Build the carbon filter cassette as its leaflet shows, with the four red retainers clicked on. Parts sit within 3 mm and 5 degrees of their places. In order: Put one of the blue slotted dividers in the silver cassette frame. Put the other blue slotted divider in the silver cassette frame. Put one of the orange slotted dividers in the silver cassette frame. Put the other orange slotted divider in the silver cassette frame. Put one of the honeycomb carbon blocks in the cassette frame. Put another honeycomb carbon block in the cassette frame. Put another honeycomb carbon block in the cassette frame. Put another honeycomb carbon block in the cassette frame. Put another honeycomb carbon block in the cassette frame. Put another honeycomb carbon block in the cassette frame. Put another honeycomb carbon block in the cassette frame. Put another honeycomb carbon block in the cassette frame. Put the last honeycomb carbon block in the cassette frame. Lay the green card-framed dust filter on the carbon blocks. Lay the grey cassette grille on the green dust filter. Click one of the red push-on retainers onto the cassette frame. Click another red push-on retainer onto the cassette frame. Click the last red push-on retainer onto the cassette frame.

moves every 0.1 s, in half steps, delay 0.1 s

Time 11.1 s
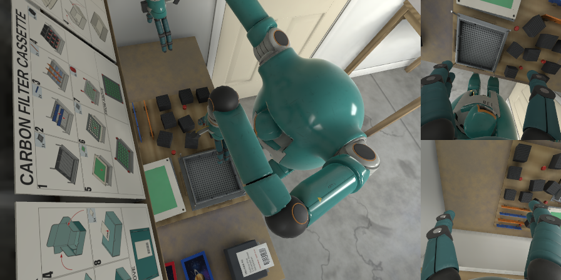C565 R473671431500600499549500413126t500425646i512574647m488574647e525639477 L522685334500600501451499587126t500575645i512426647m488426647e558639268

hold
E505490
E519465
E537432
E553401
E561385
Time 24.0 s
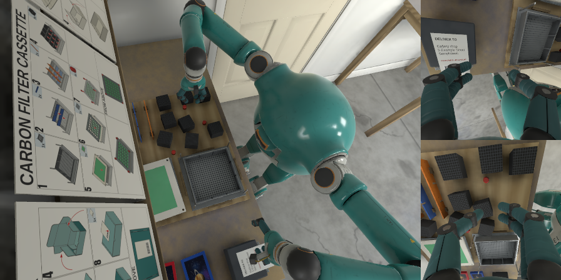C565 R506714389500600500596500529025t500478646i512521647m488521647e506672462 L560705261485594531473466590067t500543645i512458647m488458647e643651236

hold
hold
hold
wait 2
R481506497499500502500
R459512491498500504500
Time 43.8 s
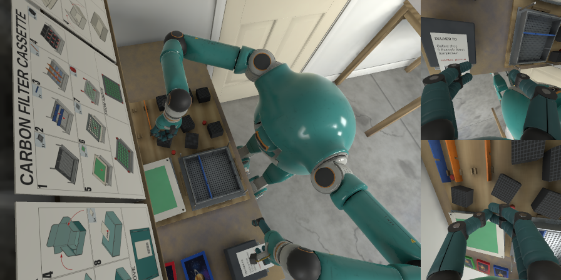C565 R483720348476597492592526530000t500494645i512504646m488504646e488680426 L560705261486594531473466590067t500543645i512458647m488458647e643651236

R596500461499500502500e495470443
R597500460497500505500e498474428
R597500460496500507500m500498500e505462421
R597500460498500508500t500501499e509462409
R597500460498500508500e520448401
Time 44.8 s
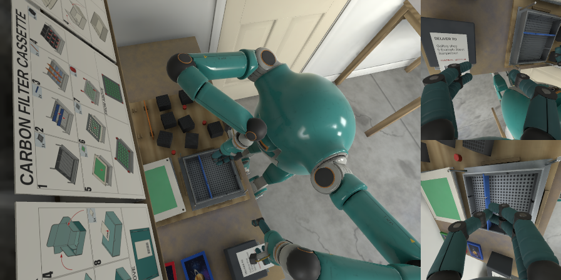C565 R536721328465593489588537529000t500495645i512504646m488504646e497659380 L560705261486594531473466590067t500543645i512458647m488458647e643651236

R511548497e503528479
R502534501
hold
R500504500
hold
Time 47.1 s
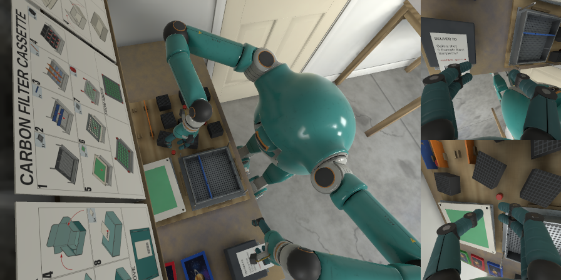C565 R491725344467594488589535529026t500478645i512521647m488521647e490665424 L560705261485594531473466590067t500543645i512458647m488458647e643650236

R405510537
R404506539501500498500
R404504539
R405504537499500502500e509500525
R407504536497500510500
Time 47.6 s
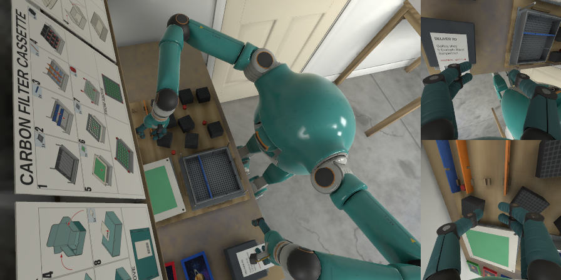C565 R464727354469594489590533529026t500478645i512521647m488521647e492668435 L560705261485594531473466590067t500543645i512458647m488458647e643650236

R406504538495500518500
R406506538493500521500
R406506538493500521500
R410518535497500510500
R418528533503500495500
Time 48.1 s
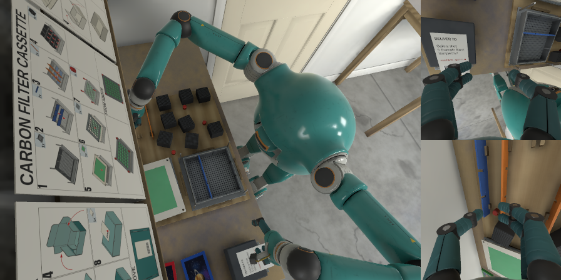C565 R438729363456588484584547527026t500478645i512521647m488521647e494670442 L560705261485594531473466590067t500543645i512458647m488458647e643650236

R447524519506500485500
R476514507506502481500
R493504501505502482500
R498502499504500489500
hold
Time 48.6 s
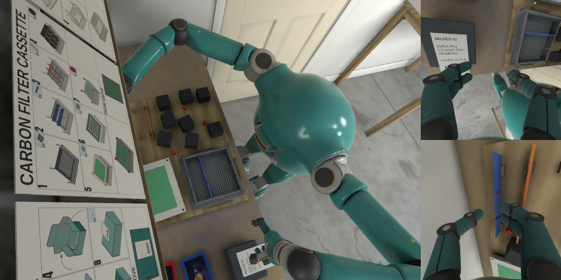C565 R426734368468594488589535528026t500478645i512521647m488521647e491674435 L560705261485594531473466590067t500543645i512458647m488458647e643650236

hold
hold
hold
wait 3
R500504500501500498500t500505500i500494500m500495500
R497510501500500496500
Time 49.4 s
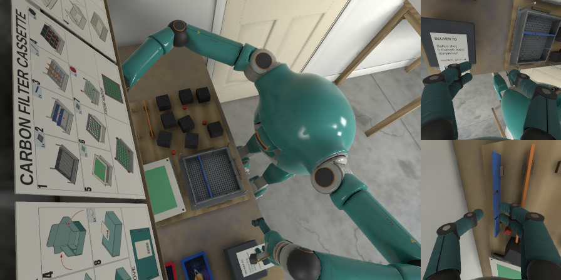C565 R426734368469595489590533529026t500478645i512521647m488521647e491674434 L560705261485594531473466590067t500543645i512458647m488458647e643650236

R496516500504500489500t500505500i500494500m500495500
R493520501507500479500t500505500i500494500m500494500
R494522499510500473500t500505500i500494500m500494500
R494520499511502472500t500505500i500494500m500494500
R496514498509502475500t500505500i500494500m500494500
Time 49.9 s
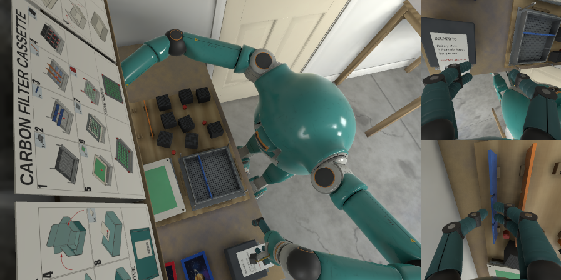C565 R425740368486599494594515530008t500486645i512511647m488512647e488677425 L560705261486594531473466590067t500543645i512458647m488458647e643650236

R498508499507500479500t500505500i500497500m500494500
R497504501505500487500t500505500i500499499m500500499
R498504499502500492500t500501500i500496499m500497499
Rt500505497i500493497m500494497
Rt500508495i500490496m500491496
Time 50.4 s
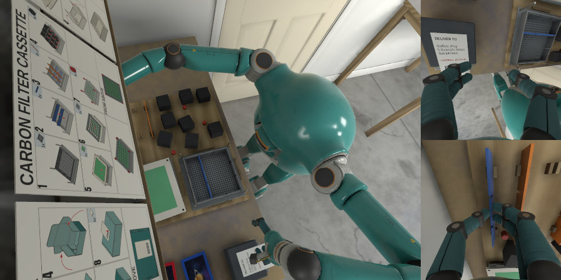C565 R426741368501600499595499530002t500490646i512509647m488509647e487679412 L560705261486594531473466590067t500543645i512458647m488458647e643650236

Rt500510495i500490496m500491497
R497500501501500503500
R499496502498500508500m500492497
R504490502497500514500
R507488504494500524500
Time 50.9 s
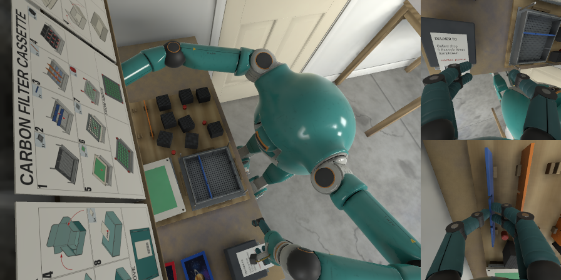C565 R426741368497600498595503530000t500491645i512508647m488508647e487679413 L560705261485594531473466590067t500543645i512458647m488458647e643650236

R510488503490500531500
R511490504488500534500e517478582
R511490504488500534500
R513492505488498534500
R514486503488498534500
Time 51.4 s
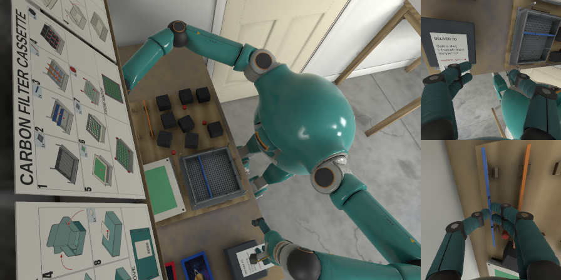C565 R427738369468594489590534528000t500491645i512507647m488508647e490674433 L560705261485594531473466590067t500543645i512458647m488458647e643651236

R515458501488500534500
R521430500490500531500
R546434486
R573454471502500496500
R587476461504500484500
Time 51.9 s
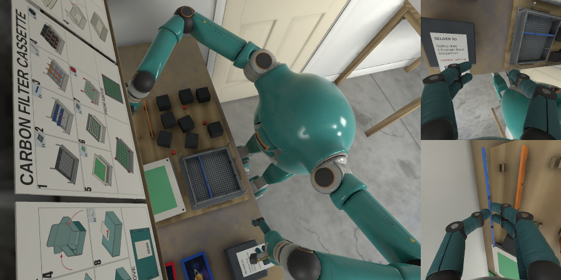C565 R435724367447583482579556525000t500491645i512507647m488508647e496669447 L560705261485594531473466590067t500543645i512458647m488458647e643651236

R595490456507500479500e490482472
R595496456508500477500t500510495i500493497e487480461
R596496454509500475500
R596498457507500474500
R597496455506500476500
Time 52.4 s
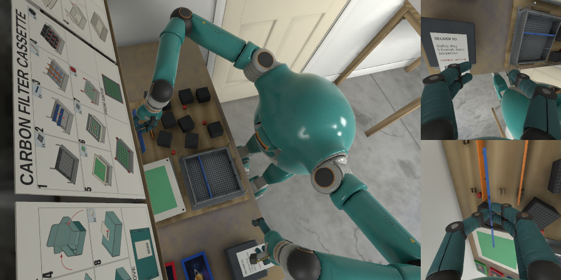C565 R459722357462592488587540528000t500491645i512507647m488508647e494665439 L560705261486594531473466590067t500543645i512458647m488458647e643651236

R597498455506500476500
R597496455508500477500
R596498457
R598500458501500498500e493486446
R601500461497500505500e497482443
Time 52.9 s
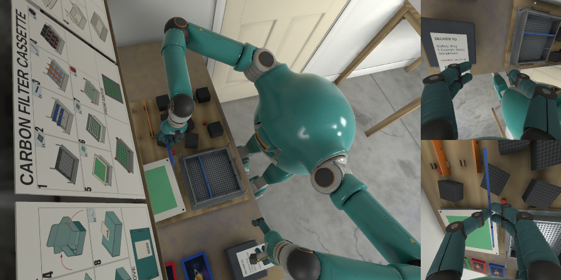C565 R489721345479598493593522530000t500491645i512507647m488508647e490663425 L560705261486594531473466590067t500543645i512458647m488458647e643651236

R602500462498500508500
R601500461498500508500
R602498460497500510500
R602500460497500510500
R602500460498500508500e525476391
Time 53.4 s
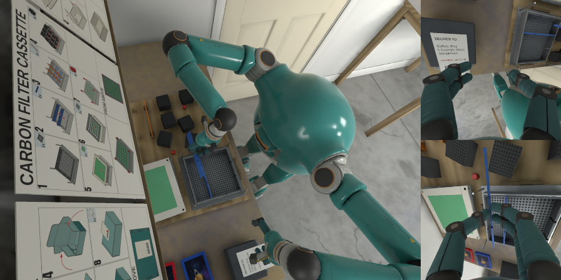C565 R517721335471595491591530530000t500491645i512507647m488508647e490659405 L560705261486594531473466590067t500543645i512458647m488458647e643651236

R599502461498500508500
R595510463496500507500
R568532476497500505500
R536552488
R514550496
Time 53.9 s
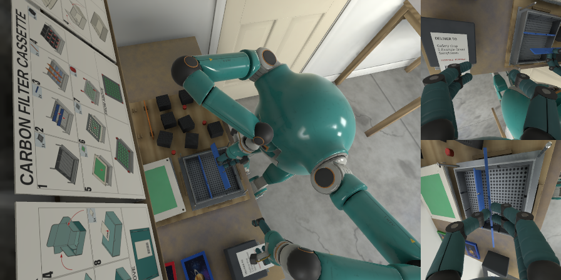C565 R540725326465593489588537529000t500491645i512507647m488508647e499656376 L560705261486594531473466590067t500543645i512458647m488458647e643651236

R503534499500498500500
R501518503
hold
hold
R498498499
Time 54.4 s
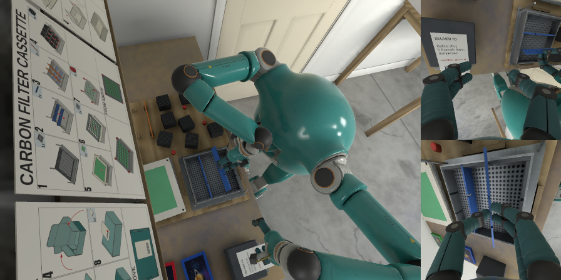C565 R541732326465593489588537529000t500491645i512507647m488508647e500661373 L560705261485594531473466590067t500543645i512458647m488458647e643651236

hold
hold
hold
R501500498500502500500
R501502494498504499500
R501504489499504497500
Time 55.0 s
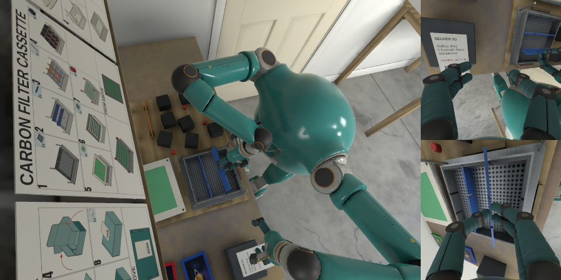C565 R541732326465593489588537528000t500491645i512507647m488508647e500661373 L560705261485594531473466590067t500543645i512458647m488458647e643651236

R501504489499502497500
R502502492499502497500
R502504496
R502504501
R502504501499500497500
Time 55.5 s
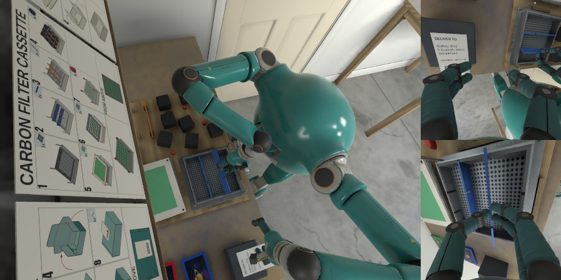C565 R541733324466594489590535526000t500491645i512507647m488508647e500662372 L560705261485594531473466590067t500543645i512458647m488458647e643651236

R500502500503500490500
R496500498506500481500
R492500498506500476500e478512536
R490500497507500474500e482512533
R490500497508500473500
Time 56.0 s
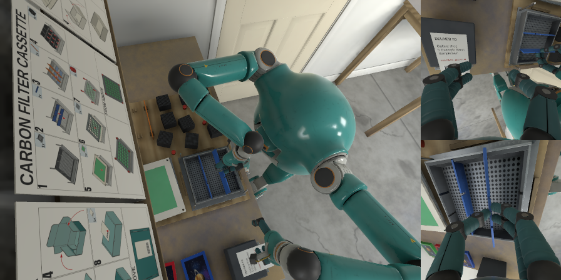C565 R541733324480598493594521527000t500491645i512507647m488508647e497664376 L560705261485594531473466590067t500543645i512458647m488458647e643650236

R490504497508500473500
R490506497507500474500
R490508497508500477500
R493510496505500482500
R496510498503500490500
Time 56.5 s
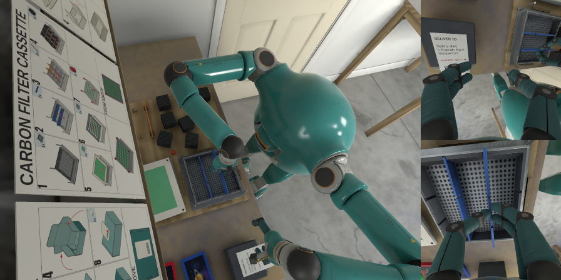C565 R539734323504600501596496528000t500491645i512507647m488508647e493671383 L560705261486594531473466590067t500543645i512458647m488458647e643650236

R498508499501500494500
R498508499
R500510500501500498500
R500510500501500498500
R500510500
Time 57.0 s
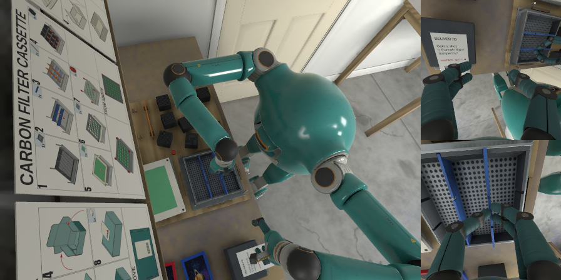C565 R538737323508600502596491528000t500491645i512507647m488508647e492674384 L560705261485594531473466590067t500543645i512458647m488458647e643650236

R500510500
R500510500501500498500
R500510500
R500508500
hold
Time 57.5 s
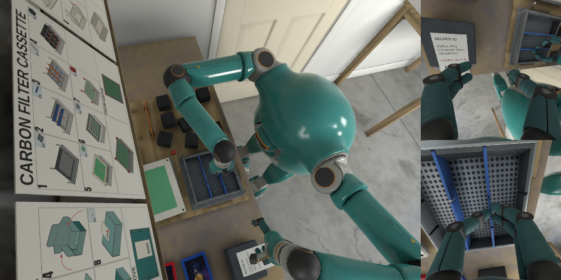C565 R538739323510599503595490528000t500491644i512507647m488508647e492676384 L560705261485594531473466590067t500543645i512458647m488458647e643650236

hold
Rt500505498i500496498m500496498
Rt500501500i500499500m500499500
Rt500499500i500501500m500502500
Rt500497500i500503500m500503500
Rt500496500i500504500m500504500
Rt500491500i500510500m500508500
Rt500490500i500511500m500510500
hold
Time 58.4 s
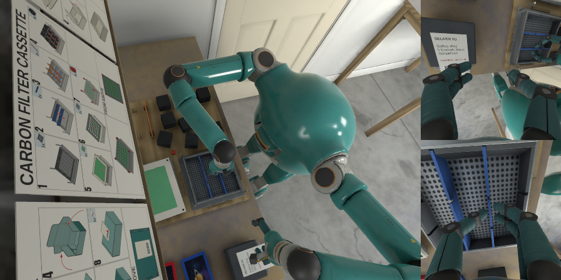C565 R538740323510599503595490528014t500484645i512514647m488514647e492676384 L560705261486594531473466590067t500543645i512458647m488458647e643650236

hold
Rt500499501
R500490500
R500472500
R497448501
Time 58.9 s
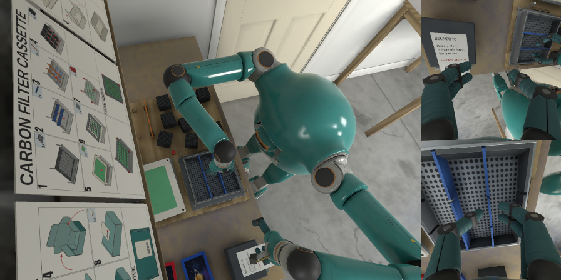C565 R538738323510599503595490528025t500478646i512521647m488521647e492676384 L560705261485594531473466590067t500543645i512458647m488458647e643650236

R494426503
R476432519
R450462541499500502500
R430490558
R423502563499498502500
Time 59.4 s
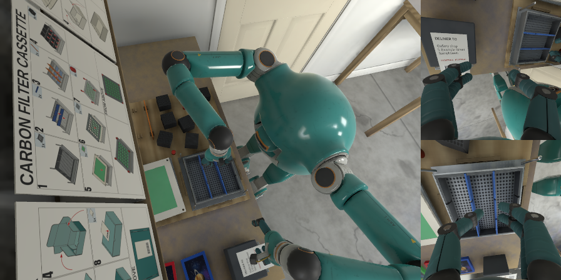C565 R530724329509600502596491528025t500478646i512521647m488521647e490668392 L560705261485594531473466590067t500543645i512458647m488458647e643650236

R423506563
R424508561501500503500
R424508561501500503500
R423506563
R423506563498498504500
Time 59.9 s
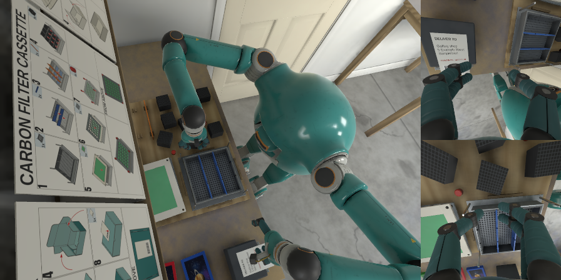C565 R509726345507600501595493529025t500478646i512521647m488521647e488670416 L560705261485594531473466590067t500543645i512458647m488458647e643650236

R424508561e514494574
R424508561501500503500e516492566
R424506561500500504500e518500562
R423506563
R423506563
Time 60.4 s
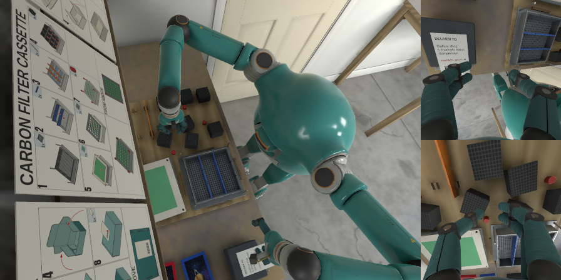C565 R488728362504600500595496530025t500478646i512521647m488521647e492670435 L560705261485594531473466590067t500543645i512458647m488458647e643650236

R424506561500498504500
R423510563499498506500
R431516556499500506500
R444528545499500506500
R463532530
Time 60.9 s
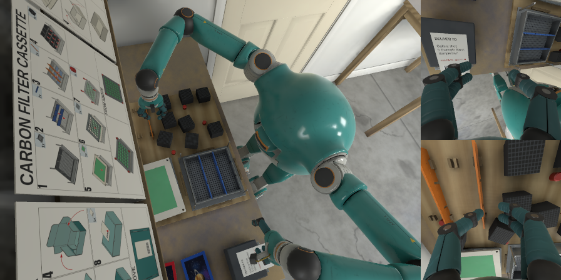C565 R467731378501600499595500531025t500478646i512521647m488521647e496671447 L560705261485594531473466590067t500543645i512458647m488458647e643650236

R480528516501500498500
R490518506
R497508501501500498500
hold
hold
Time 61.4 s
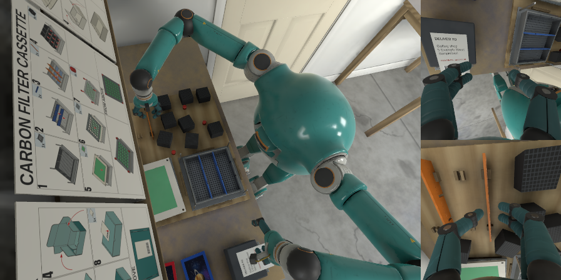C565 R463736381501600499595499531025t500478646i512521647m488521647e497673448 L560705261485594531473466590067t500543645i512458647m488458647e643651236

R500500500
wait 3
R496512498t500506500i500494500m500495500
R493524496
R493526496t500506500i500494500m500495500
R495518497t500506500i500494500m500495500
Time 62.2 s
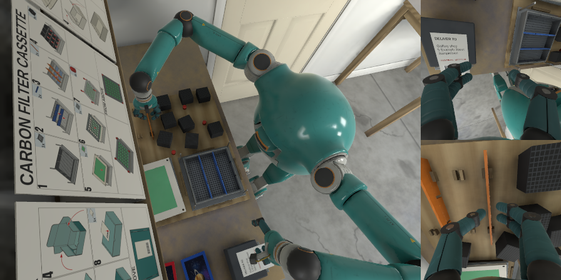C565 R462740380502600499595499531016t500483646i512516647m488517647e496675448 L560705261485594531473466590067t500543645i512458647m488458647e643651236

R499510497t500506500i500494500m500495500
Rt500506500i500494500m500495500
R500500500t500506500i500494500m500495500
Rt500505500i500494500m500494500
Rt500501499i500499499m500494500
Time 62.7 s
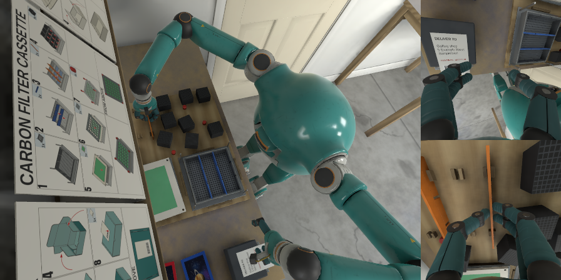C565 R462742380501600499595499531002t500491646i512509648m488510647e496676447 L560705261485594531473466590067t500543645i512458647m488458647e643651236

Rt500504498i500496498m500498499
Rt500508496i500493497m500496498
R500498500499498502500t500513494i500491496m500494496
R502480501497498505500t500513494i500490496m500492496
R504456502498500508500e508474514
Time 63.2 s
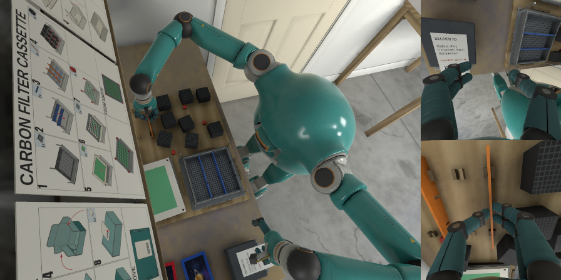C565 R462741380501600499595500532000t500492646i512508647m488509647e496676447 L560705261486594531473466590067t500543645i512458647m488458647e643651236

R506428501497500510500e513466514
R511414497497498510500e512466511
R524428481496486503500e504474497
R537452461498472492500
R549478452498466492500
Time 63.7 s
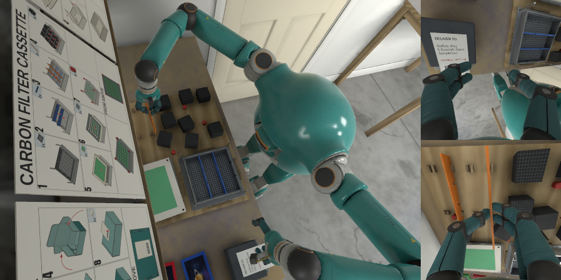C565 R466723377495600495592506538000t500492646i512508647m488509646e498668450 L560705261485594531473466590067t500543645i512458647m488458647e643650236

R554492447495464497500
R557498449492464502500
R557500449491464504500
R557500449491464504500
R557500449491464504500
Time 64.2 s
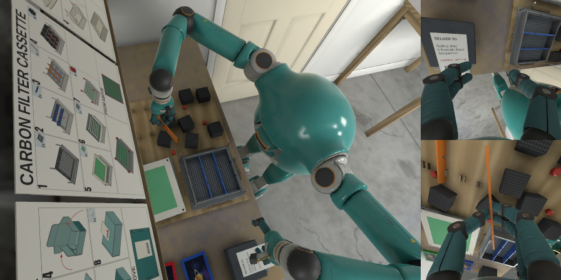C565 R481721364498599489574509566000t500492646i512508647m488509646e496668445 L560705261486594531473466590067t500543645i512458647m488458647e643650236

R556500448491464504500
R556500448491464504500e487502470
R556500448491464504500e487498470
R556500451492464502500
R557500449492464502500
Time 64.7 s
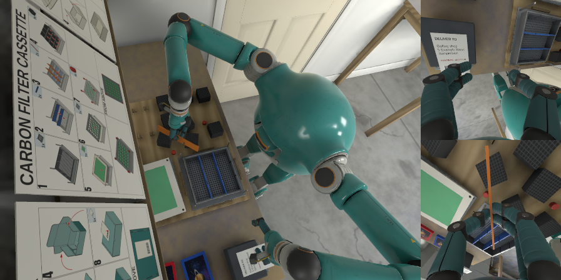C565 R497721350499598480547518586000t500492646i512508647m488509646e492669437 L560705261486594531473466590067t500543645i512458647m488458647e643650236

R557498449491464504500
R557500449491464504500
R556500448491464504500
R556500448491462504500
R557500449491462504500e491506450
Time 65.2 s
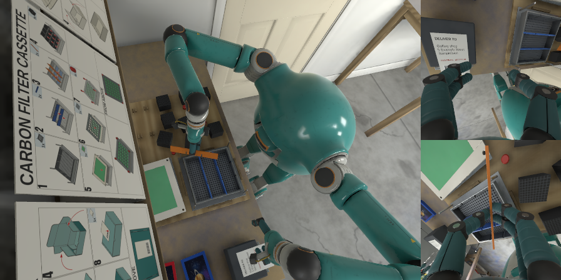C565 R512721336503596472515527595000t500492646i512508647m488509646e489672425 L560705261486594531473466590067t500543645i512458647m488458647e643650236

R555500450491464504500e494500449
R555500450491464504500
R556502448491464504500
R554508452491466504500
R540532465494474503500
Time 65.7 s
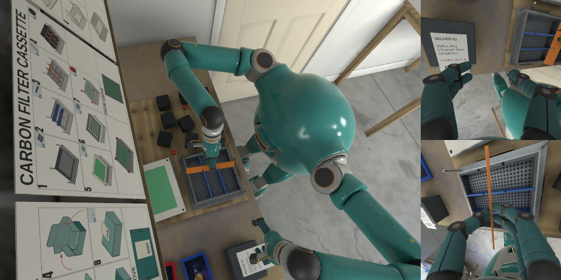C565 R528721322510594466481535592000t500492646i512508647m488509646e487673410 L560705261486594531473466590067t500543645i512458647m488458647e643651236

R524554481497484501500
R511550492
R503532499
R499514502
hold
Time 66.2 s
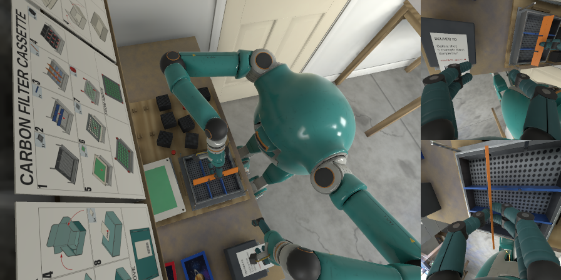C565 R533731318513593466472537589000t500492646i512508647m488509646e487680403 L560705261486594531473466590067t500543645i512458647m488458647e643651236

R500502500
hold
hold
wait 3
R497502496499500502500
R497504494
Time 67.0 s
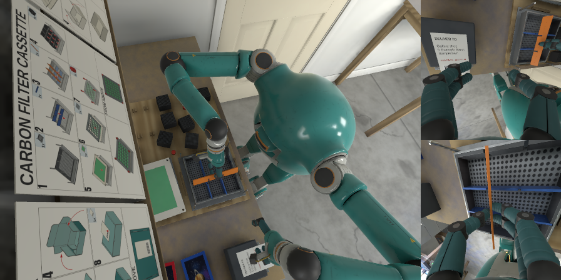C565 R533731318513593465472537589000t500492646i512508647m488509646e487681403 L560705261485594531473466590067t500543645i512458647m488458647e643651236

R498504492499502502500
R498504492
R498502492498502504500
R498504495
hold
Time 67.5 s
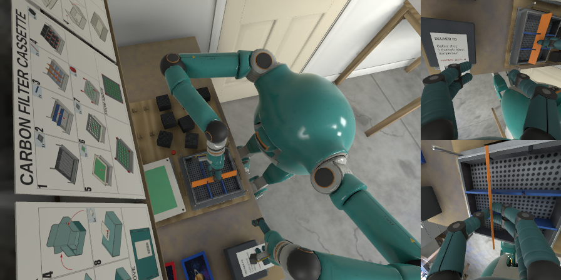C565 R532732316510593464472537589000t500492646i512508647m488509646e487681402 L560705261485594531473466590067t500543645i512458647m488458647e643651236

R500504500
hold
R501502503501500498500
R501502503503500499500
R498502499510500503500
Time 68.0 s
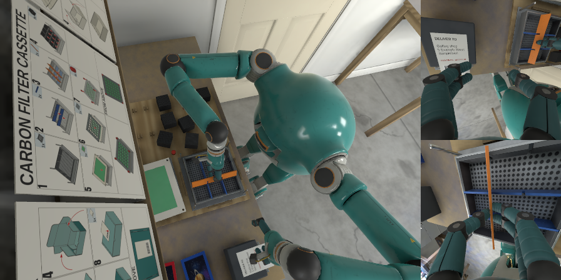C565 R532733316511593464473537589000t500492646i512508647m488509646e487682402 L560705261485594531473466590067t500543645i512458647m488458647e643651236

R498500495519500506500
R500500491526500507500
R502500492527500508500
R500502491527500510500e517474439
R501504489527500510500e521472441
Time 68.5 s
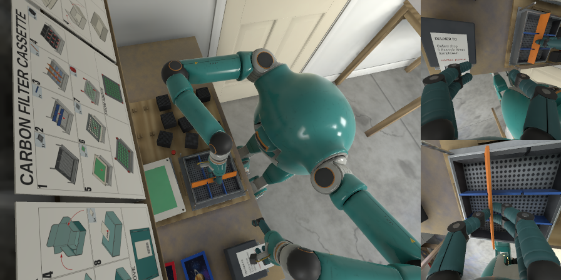C565 R532734315505598483471517594000t500492645i512508647m488509646e490678391 L560705261486594531473466590067t500543645i512458647m488458647e643651236

R500504491523500508500e519484449
R499506493517500507500e514494462
R498506495513502505500
R499502493511502504500
R498506495510500503500
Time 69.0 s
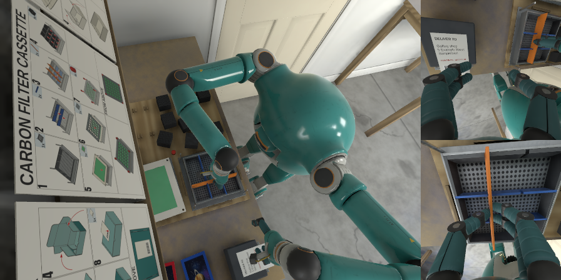C565 R533735314499600501470498595000t500492645i512508647m488509646e494674378 L560705261485594531473466590067t500543645i512458647m488458647e643651236

R499508497505500503500
R498508499
R496510498
R496508498
R496506498
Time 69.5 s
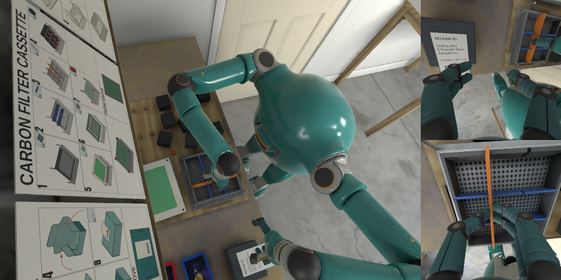C565 R533737313497600505470494595000t500493645i512508647m488509646e496674375 L560705261485594531473466590067t500543645i512458647m488458647e643651236

hold
Rt500510495i500489495m500491496
hold
R498506499500500500500
R498510499502500501500
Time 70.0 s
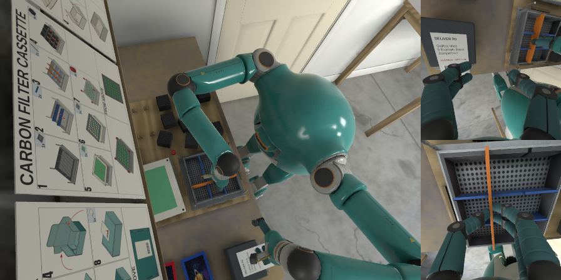C565 R533737313497600505470494595000t500492645i512508647m488509646e496674375 L560705261485594531473466590067t500543645i512458647m488458647e643651236

R496514498504500502500
R498516499
R498518499502500501500
R498522499504500502500
R498500499500500500500
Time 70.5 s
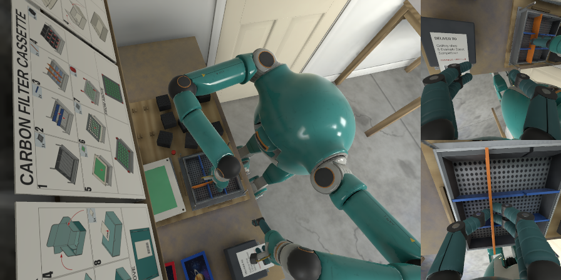C565 R533738313496600508470492595000t500493645i512508647m488509646e496675373 L560705261485594531473466590067t500543645i512458647m488458647e643651236

hold
hold
hold
hold
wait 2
R500502500
